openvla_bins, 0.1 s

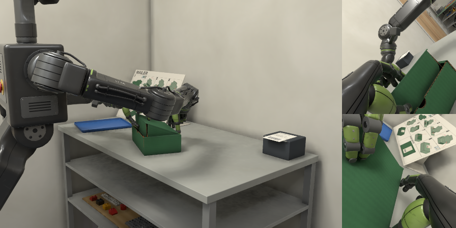R 18 70 1536, -4 94 34, -25 -34 91, 96, tips 15 -8 124, 25 106 123, 7 102 125, -10 40 66, -22 39 59. L -118 31 1501, 56 82 6, -77 50 39, 46, tips 18 -18 125, 23 -81 125, 6 -76 125, -10 -41 62, -21 -40 56. Base. Camera 442, 0 -98 -20

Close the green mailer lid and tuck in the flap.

128 128 128 128 128 128 254 128 128 128 127 126 128 128 128 128 128 128 128 128 128 128 126 128 127 124 122 139 123 128 127 128 128 128 128 129 129 128 128 128 128 128 128 128 128 128 128
